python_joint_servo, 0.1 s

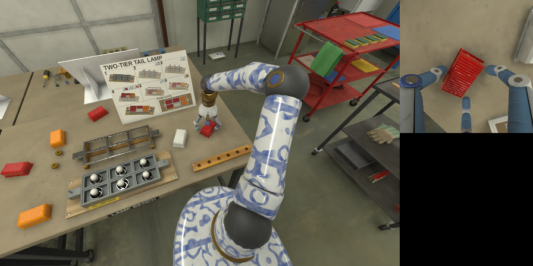R joints 40 48 50 97 -43 56 -16, 547 -52 884, 0 0 -100, 75 66 0, 84, tips 0 -50 147, 43 25 147, -43 25 147. Torso joints 531. Base. Camera 13 131 1548, 59 -16 -79, -26 -97 0
arm.servo_j([0.706, 0.846, 0.866, 1.694, -0.756, 0.970, -0.271])
arm.gripper.move(0.084)
arm.move_thumb(0.000, -0.050, 0.147)
arm.move_index(0.043, 0.025, 0.147)
arm.move_middle(-0.043, 0.025, 0.147)
torso.move(0.531)
base.move(0.000, 0.000, 0.000)

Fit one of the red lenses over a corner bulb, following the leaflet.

arm.servo_j([0.701, 0.854, 0.854, 1.699, -0.766, 0.954, -0.264])
arm.move_middle(-0.044, 0.025, 0.147)
